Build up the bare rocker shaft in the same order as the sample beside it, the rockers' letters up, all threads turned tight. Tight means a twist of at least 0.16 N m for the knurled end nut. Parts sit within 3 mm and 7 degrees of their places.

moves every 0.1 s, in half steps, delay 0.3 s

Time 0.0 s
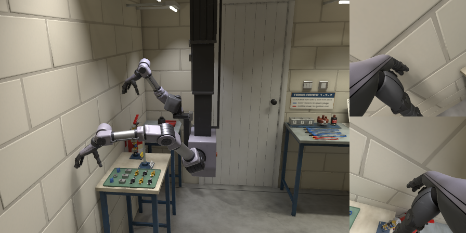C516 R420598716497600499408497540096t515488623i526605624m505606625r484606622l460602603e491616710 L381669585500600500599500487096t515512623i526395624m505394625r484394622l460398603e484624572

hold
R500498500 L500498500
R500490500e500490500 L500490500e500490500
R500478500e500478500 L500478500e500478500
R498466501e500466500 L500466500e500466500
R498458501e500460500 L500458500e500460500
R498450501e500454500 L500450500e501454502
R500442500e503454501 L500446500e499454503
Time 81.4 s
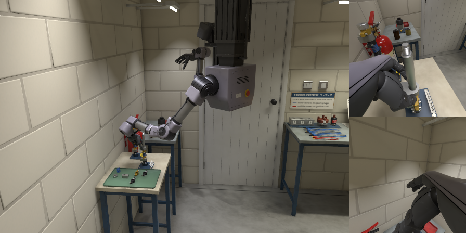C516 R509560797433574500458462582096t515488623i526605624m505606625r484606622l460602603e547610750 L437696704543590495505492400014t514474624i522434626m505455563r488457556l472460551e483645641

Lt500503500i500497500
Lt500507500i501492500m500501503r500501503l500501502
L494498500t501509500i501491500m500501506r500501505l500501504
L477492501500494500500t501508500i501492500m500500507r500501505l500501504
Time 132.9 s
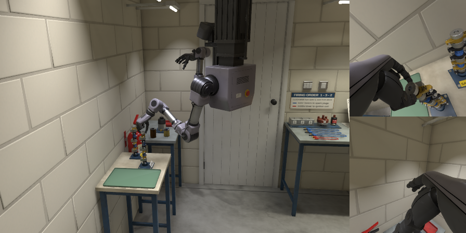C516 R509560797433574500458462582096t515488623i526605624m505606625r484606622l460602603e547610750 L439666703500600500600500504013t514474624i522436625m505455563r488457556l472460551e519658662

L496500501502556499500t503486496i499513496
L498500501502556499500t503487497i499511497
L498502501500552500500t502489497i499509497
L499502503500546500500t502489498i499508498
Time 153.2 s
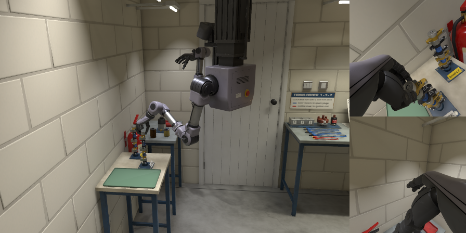C516 R509560797433574500458462582096t515488623i526605624m505606625r484606622l460602603e547610750 L440668704499600500598501479020t518470623i522434626m505435626r488457556l472460551e520660656

L508502499501530497500
L508502499501524497500
L509502501501518497500
L509502503499514498500
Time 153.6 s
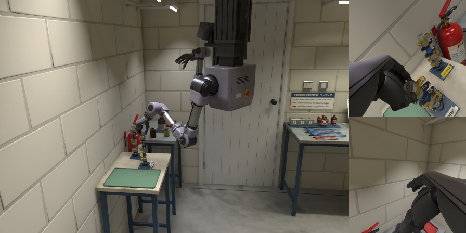C516 R509560797433574500458462582096t515488623i526605624m505606625r484606622l460602603e547610750 L439668704499600500590501456020t516470623i522434626m505437626r488457556l472460551e516660649

hold
L511502503
L511502503t503477492i498524491m500514493
hold
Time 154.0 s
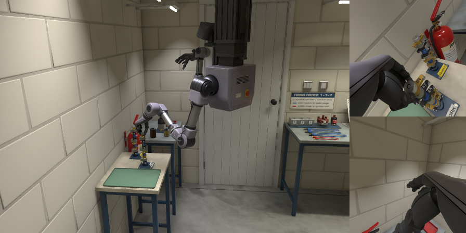C516 R509560797433574500458462582096t515488623i526605624m505606625r484606622l460602603e547610750 L439668703499600499584501446019t512470623i522433626m505438625r488457556l472460551e513660644

Lt503483495i499519494m500511495
L508502506t501494498i500507498m500504498
L504502507t500501500i500499500m500499500
L503502508
L501502508i500499500
L500500506t501499500i500499500m500500499
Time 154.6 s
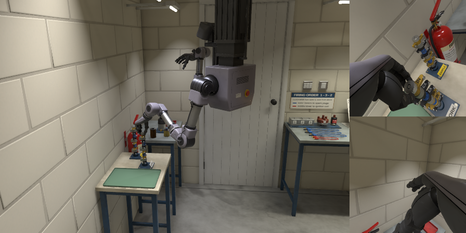C516 R509560797433574500458462582096t515488623i526605624m505606625r484606622l460602603e547610750 L439668703499600499584500446020t512471623i522433626m505438625r488457556l472460551e513660644

Lt501501500i500497500m500498500
L501498502t502505500i501494500m500492500r500501503l500501502
L501496502502498499500t503509500i501493499m500488499r500501505l501502505
L498492501500484500500t504512500i501492499m500488499r500501505l501502507
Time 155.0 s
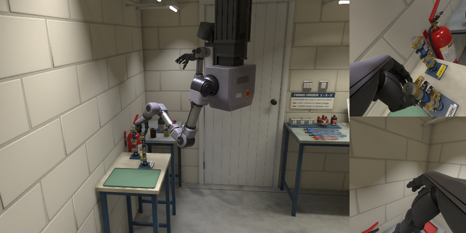C516 R509560797433574500458462582096t515488623i526605624m505606625r484606622l460602603e547610750 L439668704500600499584500446026t511474624i522431626m505435626r488457556l472460551e512660645

L498492501500468500500t502512500i501491499m500490499r500501506
L501492502500456500500t501507501m500494501r500501505l500500504
L502492499500452500500t500502501i500497500
L500490500498450501500
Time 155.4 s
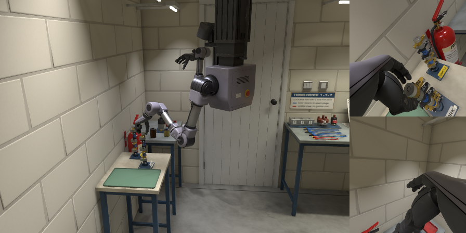C516 R509560797433574500458462582096t515488623i526605624m505606625r484606622l460602603e547610750 L439667705500600500588500452046t515484624i523423626m505423625r488459561l473462556e513660646

L500490500498448501500t500499500
L500488500500448500500r500500501
L499490498500450500500
L498492501498458501500
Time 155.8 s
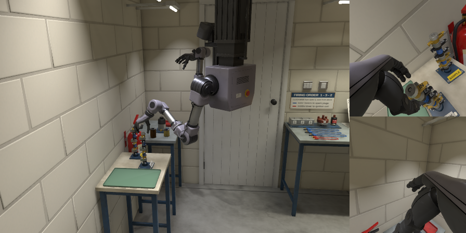C516 R509560797433574500458462582096t515488623i526605624m505606625r484606622l460602603e547610750 L439665704500600500599500486055t515488625i524418625m505418626r489460565l473462559e518659657

L501494502498466501500
L500496500500480500500
hold
hold
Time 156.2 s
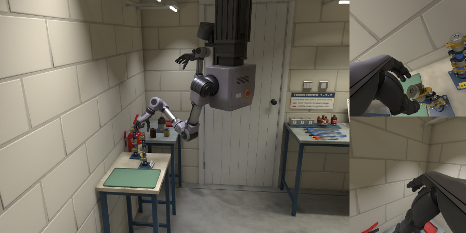C516 R509560797433574500458462582096t515488623i526605624m505606625r484606622l460602603e547610750 L439663705500600500598500520055t515488624i524418625m505418626r489460566l473462559e519657667

hold
L500518500t500498500i500502500m500502500
L500534500t500495500i500505500m500506500
L502530499t500492500i499508500m500509500
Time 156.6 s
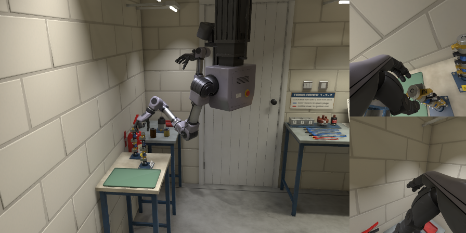C516 R509560797433574500458462582096t515488623i526605624m505606625r484606622l460602603e547610750 L439663704500600500597500526055t515488624i524418625m505418626r489460566l473462559e519656669

L500516500t500490500i499510500m500511500
Lt500489500i499511500m500511500
Lt500490500i499505500m500506500
L500500500t500497500i499505500m500505500
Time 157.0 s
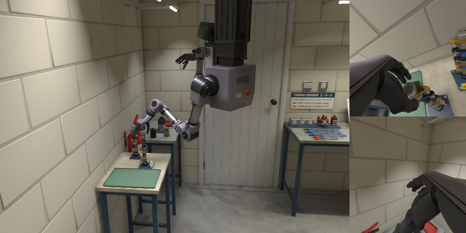C516 R509560797433574500458462582096t515488623i526605624m505606625r484606622l460602603e547610750 L439668704500600500597500525039t515481625i523426625m505427626r489460566l473462559e520657667

Li500501500m500502500
Lt500493498i500505499m500505498r500500499
Lt501484496i499507498m500508497r500500497l500500497
Lt501488497i500505499m500506498
Lt501485496i499507498m500508497r500500497
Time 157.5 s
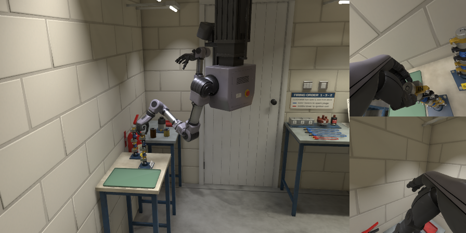C516 R509560797433574500458462582096t515488623i526605624m505606625r484606622l460602603e547610750 L439668704500600500597500525025t515474625i522434625m505434626r489460566l473462559e521657667

L500500500500502500500t502481494i499508497m500509496r500500497l500500498
L503500501500516500500t502479493i499509497m500510495l500500498
L504498501500530500500t502477492i499511497m500513495r500500497l500500498
L506498500500536500500i499512497l500499498
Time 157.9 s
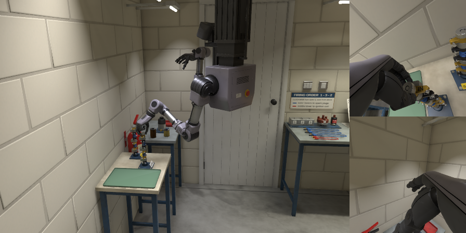C516 R509560797433574500458462582096t515488623i526605624m505606625r484606622l460602603e547610750 L439668704500600500597500525022t515472624i522435625m505435625r489460563l473462556e521657667

L506498500500538500500t501475491i499515495m500515494r500499497l500499498
L506500500500538500500t500473490i499518494m500517493r500499497l500499498
L506500500500534500500t499473489i498519493m500518492l500499498
L507500502499528498500r500499498
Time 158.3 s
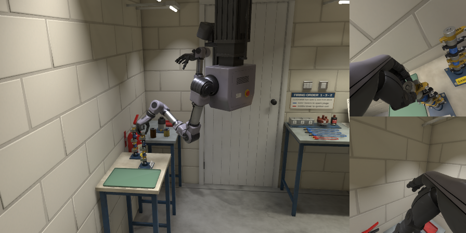C516 R509560797433574500458462582096t515488623i526605624m505606625r484606622l460602603e547610750 L440668704500600500600500505021t517470624i522434625m505435626r489460559l473462554e521659664

L505500503501524497500t497473489l500499499
Li498521493r500499499
L506500504502506499500
hold
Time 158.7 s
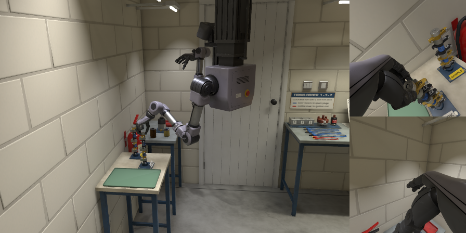C516 R509560797433574500458462582096t515488623i526605624m505606625r484606622l460602603e547610750 L440668704500600499598500482020t519469623i522433626m505436625r488458556l472460551e520660657

hold
L502500506t499486496i499511497m500508497
L500500506t500501500i500501500m500501500
L498500507i500499500m500499500
L496500508i500499500
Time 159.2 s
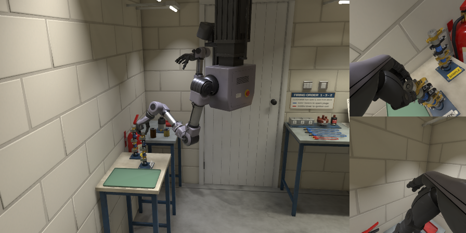C516 R509560797433574500458462582096t515488623i526605624m505606625r484606622l460602603e547610750 L440668703499600500598501480020t517469624i522432626m505436625r488457556l472460551e520660656

L497500503t500499500i500498500m500500499
Lt500499500i500498500m500500499
L498496501t501503500i500495500m500495500r500500501
L498494501500498500500t500507500i501493500m500490500r500502505l500501504
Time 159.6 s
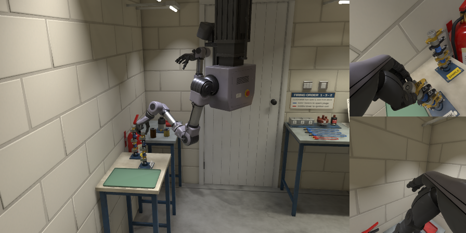C516 R509560797433574500458462582096t515488623i526605624m505606625r484606622l460602603e547610750 L439668704500600500598500479025t517473624i522432626m505434626r488457556l472460551e519660656

L498490501500484500500t499512500i501491500m500489500r500501505
L500488500500468500500t498513500i501490500m500489500r500501505l500501505
L503486501500456500500t498508500r500501505l500501504
L500484500500450500500i500497500r500501505l500501504
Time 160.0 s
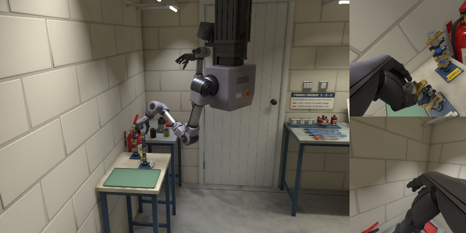C516 R509560797433574500458462582096t515488623i526605624m505606625r484606622l460602603e547610750 L439667705500600500598500479033t517476624i523427626m505429626r488458557l472460552e518660656

L500484500500454500500
L500486500498464501500
L500492500498480501500
hold
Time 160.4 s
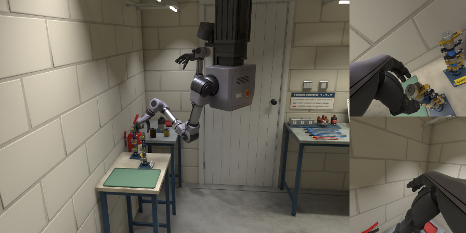C516 R509560797433574500458462582096t515488623i526605624m505606625r484606622l460602603e547610750 L439664704500600501600500508055t515488624i524417626m505418625r489460564l473462558e519658665

hold
hold
L500518500t500497500i500501500m500502500
L500534500t500494500i500505500m500505500
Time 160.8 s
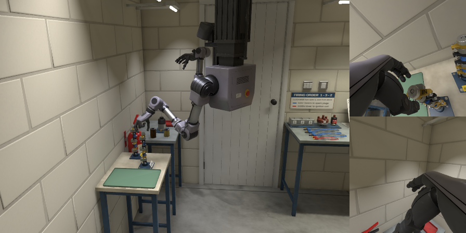C516 R509560797433574500458462582096t515488623i526605624m505606625r484606622l460602603e547610750 L439662704500600500597500526055t515488624i524418626m505418625r489460566l473462559e519656669

L502530499499500498500t500491500i499508500m500509500
L500516500t500489500i499510500m500511500
Lt500489500i499511500m500511500
L500502500t500491500i499507500m500505500
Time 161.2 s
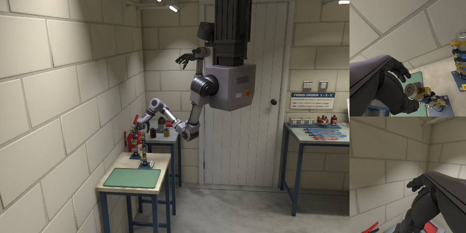C516 R509560797433574500458462582096t515488623i526605624m505606625r484606622l460602603e547610750 L439667704500600500597500525048t515484624i523420626m505421625r489460566l473462559e520657668

Lt500497500i499507500m500505500
Lt500498499i500503499m500502499
Lt501490497i500506498m500505498r500500498l500500499
Lt502484495i499507497m500507497r500500497l500500497
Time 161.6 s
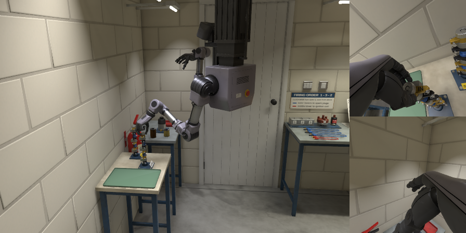C516 R509560797433574500458462582096t515488623i526605624m505606625r484606622l460602603e547610750 L439668704500600500597500526026t515474625i522432626m505432626r489460566l473462559e520657667

Lt502479493i499509497m500509496
Lt503472490i499513496m500513495r500500497
L500498500500502500500t503472489m500513494r500500497l500500498
L502498499500516500500t503471488i499515495m500515494l500500498
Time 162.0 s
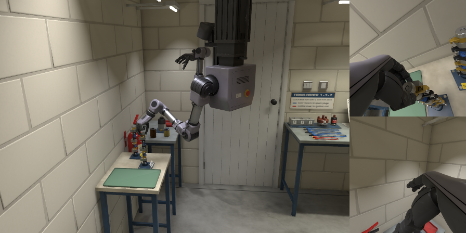C516 R509560797433574500458462582096t515488623i526605624m505606625r484606622l460602603e547610750 L439668704500600500597500526022t515472624i522435625m505435625r489460563l473462557e520657667

L504498501501530502500r500500497l500500498
L506498500501536502500t503471489i499516495l500499498
L508498499500538500500
L508498499499538498500t500473489i499518494r500499498l500499498
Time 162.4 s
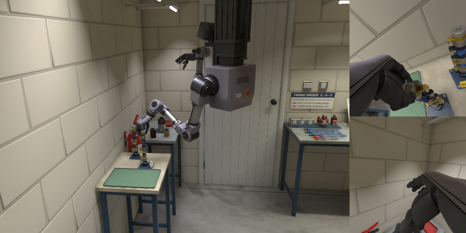C516 R509560797433574500458462582096t515488623i526605624m505606625r484606622l460602603e547610750 L439668704500600500598500518020t516471623i522435625m505435625r489460560l473462555e521658666

L508500499501534497500
L507500502501528497500t497475490i498521493m500517493r500499498l500499498
L507500502502522499500
L508500504502514499500
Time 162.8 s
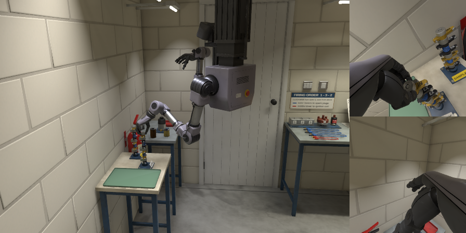C516 R509560797433574500458462582096t515488623i526605624m505606625r484606622l460602603e547610750 L440668704499600499600501492020t519468623i522432626m505434625r488459558l473461553e522659661

Lt497476490m500516493r500498499
hold
hold
L502502506t499488496i499512497m500508497r500501500
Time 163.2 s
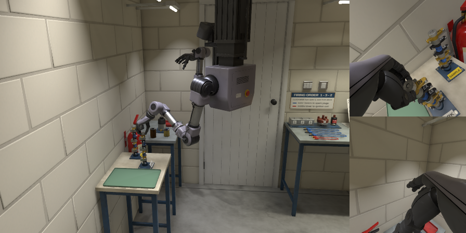C516 R509560797433574500458462582096t515488623i526605624m505606625r484606622l460602603e547610750 L440668703499600500598501480020t517468623i522431626m505435625r488458556l472460551e521660656

L498502507t501500500i500501500m500501500
L496500508t501500500i500499500m500499500
L494500508t500499500
Lt500499500i500498500m500499500
Li500498500m500499500
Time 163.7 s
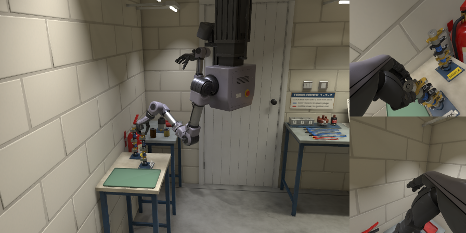C516 R509560797433574500458462582096t515488623i526605624m505606625r484606622l460602603e547610750 L440668703499600500598501480021t516470623i522431626m505435625r488458556l472460551e520660656

L498498501t501502499i500495500m500495500r500500501
L498494501500498500500t500507500i501493500m500492500r500501505l500501504
L498490501500484500500t500512500i501491500m500490500r500503506
L500488500500468500500t499515500i501491499m500490499r500502507l500501504
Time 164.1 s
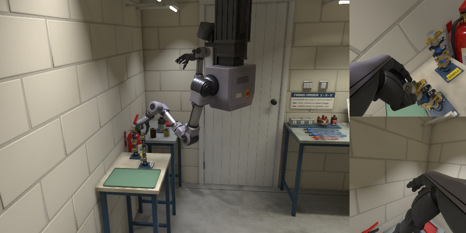C516 R509560797433574500458462582096t515488623i526605624m505606625r484606622l460602603e547610750 L439668705500600500598500479027t516473624i523430626m505433626r488458556l472460551e519660656

L500486500499456498500t499509500i501495499r500501506l500501504
L500482500500450500500m500496500l500501504
L500482500498454501500
L500488500498464501500
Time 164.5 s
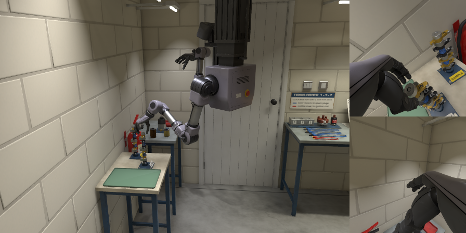C516 R509560797433574500458462582096t515488623i526605624m505606625r484606622l460602603e547610750 L439666704500600500600500490048t516484624i523420626m505422626r489460562l473461555e519659660

L500494500500480500500l500500501
L500498500500492500500
hold
hold
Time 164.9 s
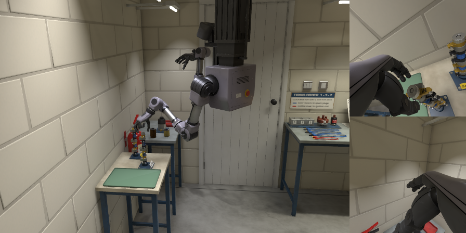C516 R509560797433574500458462582096t515488623i526605624m505606625r484606622l460602603e547610750 L439663704500600500597500524055t515489624i524418625m505418625r489460566l473462559e519656669

L500518500t500498500i500502500m500502500
L500534500t500494500i499505500m500506500
L502532499t500491500i499508500m500509500
L500516500t500489500i499510500m500510500
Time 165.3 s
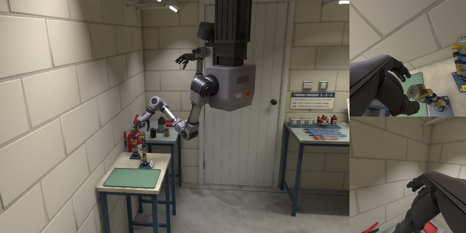C516 R509560797433574500458462582096t515488623i526605624m505606625r484606622l460602603e547610750 L439662704500600500597500526055t515489624i524418625m505418625r489460566l473462559e519656669

Lt500489500i499511500m500511500
Lt500490500i499510500m500505500
L500500500t500498500i500504500m500506500
Lt500502500i500499500m500501500
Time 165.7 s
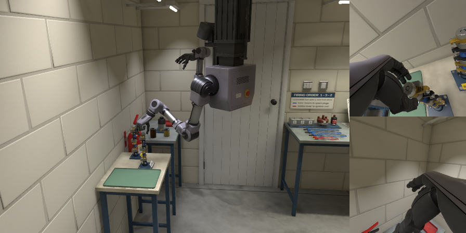C516 R509560797433574500458462582096t515488623i526605624m505606625r484606622l460602603e547610750 L439668704500600500597500526039t515480624i523426625m505427626r489460566l473462559e521657667

Lt501494498i500502499m500505498r500500499l500500499
Lt501484495i499507498m500508496r500500497l500500497
Lt501487497i500506499m500506498
Lt501487497i500505499m500507498r500500497
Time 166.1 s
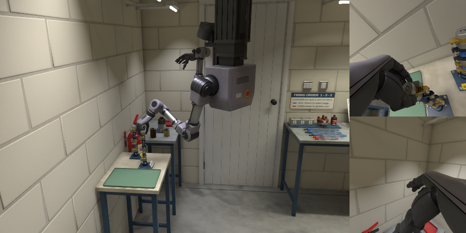C516 R509560797433574500458462582096t515488623i526605624m505606625r484606622l460602603e547610750 L439668704500600500597500526026t515475624i522433625m505434625r489460565l473462559e521657667

L500500500500502500500t501484496i500506498m500508497r500500497l500500498
L502500499500516500500t502481494i499508497m500510496l500500498
L503500501500530500500r500500497l500500498
L504500501500538500500t501480494i499510498m500512496r500499497l500499498
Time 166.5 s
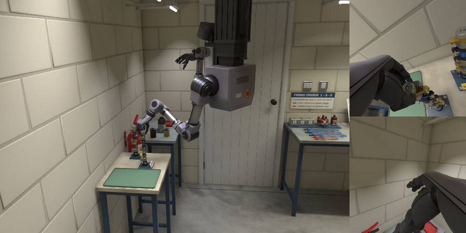C516 R509560797433574500458462582096t515488623i526605624m505606625r484606622l460602603e547610750 L439668704500600500597500525022t515472624i522435625m505435625r489460562l473462556e521657667

L504498501500538500500t500478493i499512497m500513495l500499498
L506500500500536500500t500475491i499514496m500515494r500499498l500499498
L504500501500534500500t499473489i499517494m500517492r500499498l500499498
L504500501501528497500t498474490l500499498
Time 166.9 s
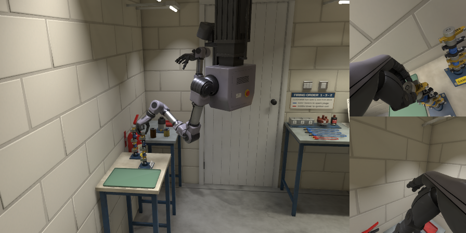C516 R509560797433574500458462582096t515488623i526605624m505606625r484606622l460602603e547610750 L439668704500600500600500504021t517471623i522434625m505435625r489460558l473461554e521659663

L504500501501522497500m500516493r500499499
Lt496475490r500498499
L505500503500506500500
hold
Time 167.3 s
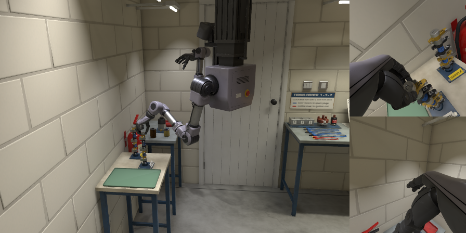C516 R509560797433574500458462582096t515488623i526605624m505606625r484606622l460602603e547610750 L440668704500600500599500483020t519470623i522434625m505435625r488458556l472460551e520660658

hold
L504500501501516497500
L504500501501532497500t496474490
L504500499499538498500
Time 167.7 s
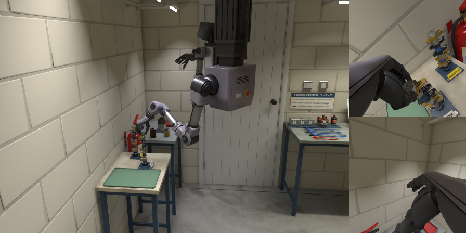C516 R509560797433574500458462582096t515488623i526605624m505606625r484606622l460602603e547610750 L440668704499600499598501479020t518470623i522434625m505435625r488457555l472460551e520660656

L504502501500534500500
L505502503502530499500
L506500504501524497500t503475490i499520493
L506500504501516497500
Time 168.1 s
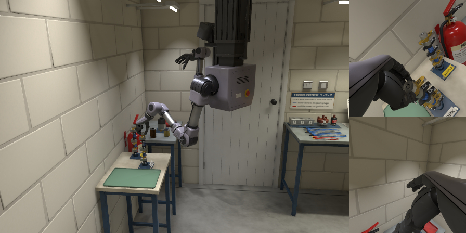C516 R509560797433574500458462582096t515488623i526605624m505606625r484606622l460602603e547610750 L439668703499600499591500458019t512469623i522433625m505436625r488457555l472460551e516660649

L506500506501512497500t507477491m500513494
hold
hold
L507502508t506482494i499516495m500509496
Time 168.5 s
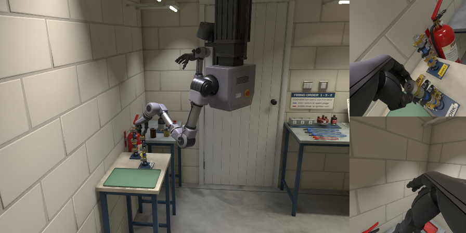C516 R509560797433574500458462582096t515488623i526605624m505606625r484606622l460602603e547610750 L439668703499600499585500448017t509468622i522433625m505438625r488457555l472460551e513660645

L505502509t502494499i500505499m500503499
L503500509t499500500i500499500m500499500
L501500510t500500499
Lt501499499i500499500m500499499
Lt502499499i500498500m500500499
L501498504t502500500i500496500m500498500
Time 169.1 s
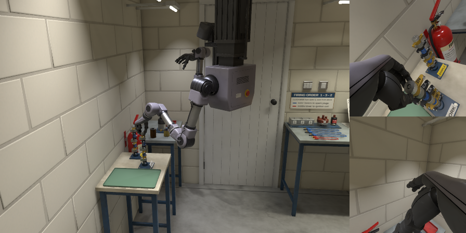C516 R509560797433574500458462582096t515488623i526605624m505606625r484606622l460602603e547610750 L439668704500600499584500446021t508471623i522432625m505437625r488457555l472460551e512660644

L501492504t504505500i501493500m500492500r500501503l500501502
L499474503t506510501i501491500m500487500r500501505l500502505
L497454497502500499500t507515501i501489500m500486500r500501505l501502506
L489430485509500495500t504513501i501489500m500488500r500501505l500501505
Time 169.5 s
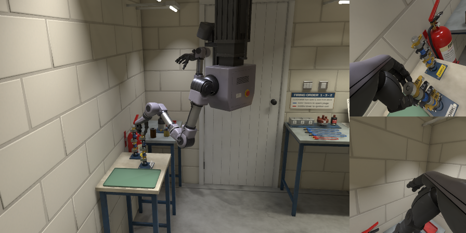C516 R509560797433574500458462582096t515488623i526605624m505606625r484606622l460602603e547610750 L439668704500600500584500445025t508473623i523430625m505435625r488457555l472460551e512660645

L480422473516500491500t501511500i501489500m500490500r500501505l500500504
L480432471515500489500t500509500i501490500m500491500r500501504
L486454477511500490500i501495500r500501503
L494478489i500499500r500501502
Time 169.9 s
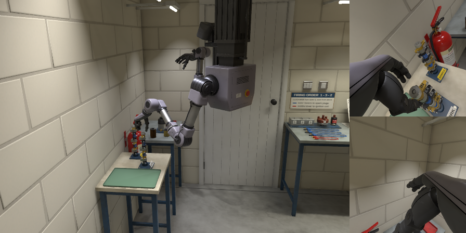C516 R509560797433574500458462582096t515488623i526605624m505606625r484606622l460602603e547610750 L438656703502600504584501445056t515488624i524416625m505418625r488458562l473462557e500656638

L499494496503500497500
Li500502500
Li500501500
L500502500500498500500t500496500i500502500m500502500
